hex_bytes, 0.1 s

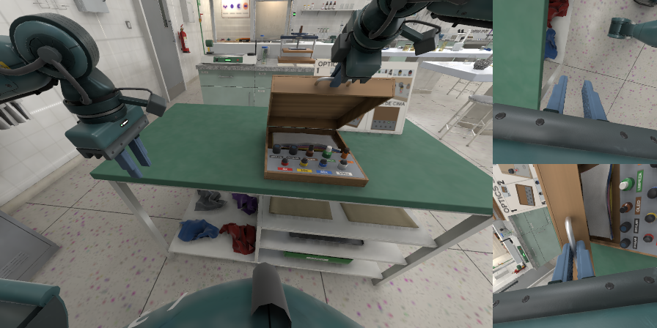R 220 100 442, 8 71 70, -7 71 -70, 8. L -225 228 262, 0 100 9, -12 9 -99, 24. Base. Head 6 40. Camera 1182, 0 64 77, 100 0 0

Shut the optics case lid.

7FE8567FC800800800EF7800800800800800800C80800800800800800
